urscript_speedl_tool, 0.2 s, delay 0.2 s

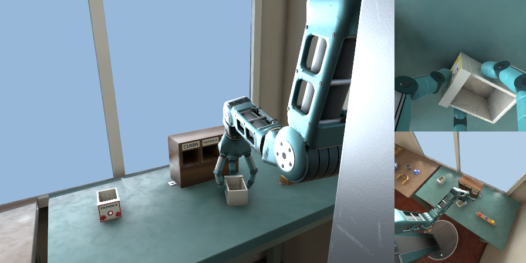R 97 389 734, 0 100 0, 2 0 -100, 48, tips 0 -20 154, 33 19 155, -33 19 155. Base. Camera 430, -1 30 95, 100 4 0

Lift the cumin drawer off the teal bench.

speedl(in_tool([-0.025, 0.012, -0.053, -0.03, 0.01, 1.12]), a=5)
rq_move(198)
set_thumb([0.000, 0.007, -0.011])
set_index([0.000, 0.000, 0.000])
set_middle([0.000, 0.000, 0.000])
set_base([0.000, 0.000, 0.00])
